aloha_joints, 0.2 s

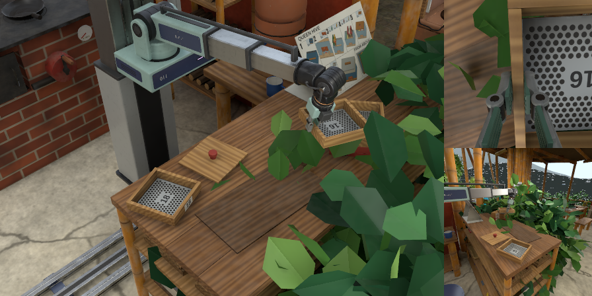R joints -3 94 163 160 8 -111 29, 763 69 1002, -29 11 -95, 41 91 -2, 11. Torso joints 671. Base. Camera 1552 -1044 2082, -56 50 -66, 69 72 -4
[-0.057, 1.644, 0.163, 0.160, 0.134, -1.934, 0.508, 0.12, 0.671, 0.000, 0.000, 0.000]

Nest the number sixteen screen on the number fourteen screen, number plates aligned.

[-0.116, 1.644, 0.171, 0.168, 0.094, -1.958, 0.339, 0.00, 0.671, 0.000, 0.000, 0.000]
